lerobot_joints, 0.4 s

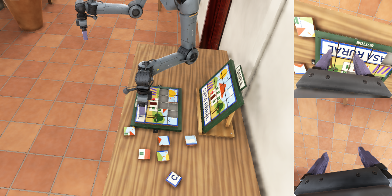R joints 19 1 6 81 -4 -101 -3, 539 -293 941, 0 0 -100, 0 100 0, 94. L joints -12 4 21 107 50 -100 92, 291 448 894, 0 0 -100, -31 -95 0, 67. Torso joints 582. Base. Camera 519 1326 1873, -19 -68 -71, -97 24 3
{"right_j1.pos": 19.2, "right_j2.pos": 1.4, "right_j3.pos": 6.1, "right_j4.pos": 81.3, "right_j5.pos": -3.5, "right_j6.pos": -100.6, "right_j7.pos": -2.8, "right_grip.pos": 100, "left_j1.pos": -12.4, "left_j2.pos": 3.5, "left_j3.pos": 21.0, "left_j4.pos": 106.8, "left_j5.pos": 49.9, "left_j6.pos": -99.7, "left_j7.pos": 92.5, "left_grip.pos": 71, "t1.pos": 581.6, "forward.pos": 0.0, "left.pos": 0.0, "turn_left.pos": 0.0}

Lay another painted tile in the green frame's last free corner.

{"right_j1.pos": 19.2, "right_j2.pos": 1.5, "right_j3.pos": 6.1, "right_j4.pos": 81.3, "right_j5.pos": -3.5, "right_j6.pos": -100.6, "right_j7.pos": -2.8, "right_grip.pos": 100, "left_j1.pos": -7.2, "left_j2.pos": 7.4, "left_j3.pos": 31.1, "left_j4.pos": 100.7, "left_j5.pos": 50.9, "left_j6.pos": -102.9, "left_j7.pos": 91.7, "left_grip.pos": 71, "t1.pos": 581.6, "forward.pos": 0.1, "left.pos": 0.0, "turn_left.pos": 0.0}
